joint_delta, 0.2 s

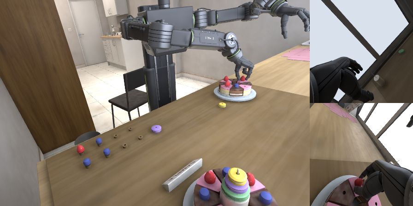R joints 86 -2 -102 87 65 -46 42, 432 214 79, -6 3 -100, 50 87 0, 11, tips 13 24 104, 13 56 105, 5 38 52, -8 35 47, -18 35 43. L joints 97 80 -87 122 51 -58 56, 543 331 271, 37 2 -93, -93 -5 -37, 60, tips 13 -3 105, 17 -76 105, 4 -75 105, -10 -76 102, -23 -77 91. Torso joints 685. Base. Camera 1001 -426 369, -85 28 -44, 36 93 -11

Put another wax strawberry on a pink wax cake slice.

R500500500501499500501504t500497500i500502500m500499501r500500500l500500500
